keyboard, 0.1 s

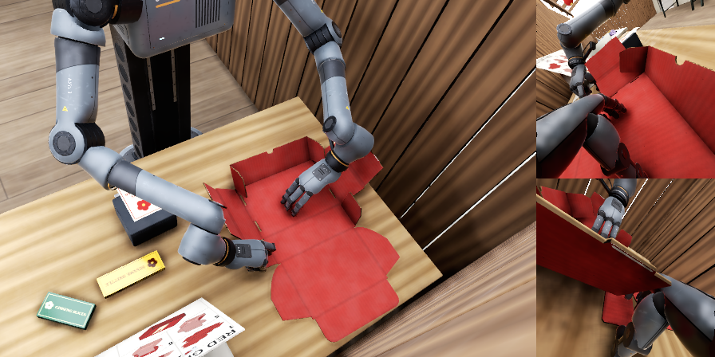R 109 1044 400, 16 99 3, 97 -16 15, 29, tips 17 15 108, 27 78 109, 6 44 75, -13 40 67. L 250 1039 603, -2 100 -3, 80 4 60, 96, tips 17 13 121, 29 -106 123, 6 -107 125, -18 -107 121. Base. Camera 1055, 12 84 52, 99 -14 0

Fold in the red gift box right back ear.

L> x8
